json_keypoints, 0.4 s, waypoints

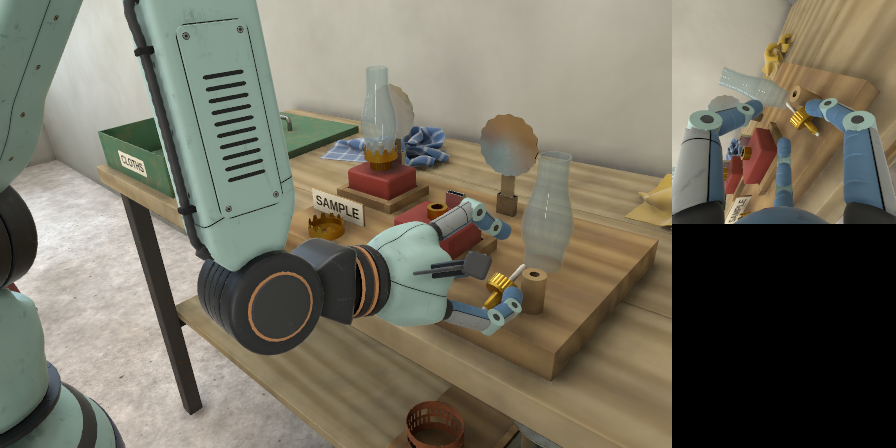R 403 -228 93, 96 -5 -28, -28 2 -96, 56, tips 0 -36 147, 31 18 147, -31 18 147. Base. Camera 47 -516 370, 48 76 -44, 82 -56 -8
{"arm": {"points": [288.0, -222.5, 126.4, 413.6, -228.8, 129.2, 392.6, -227.6, 56.7], "thumb": [0.0, -35.7, 146.7], "index": [31.1, 18.1, 146.8], "middle": [-30.8, 17.9, 146.8]}, "base": [0.0, 0.0, 0.000]}

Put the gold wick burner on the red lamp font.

{"arm": {"points": [307.6, -224.1, 106.5, 433.2, -230.4, 109.6, 412.4, -229.7, 37.1], "index": [31.1, 18.2, 146.8], "middle": [-30.8, 18.0, 146.8]}, "base": [0.0, -0.2, 0.000]}
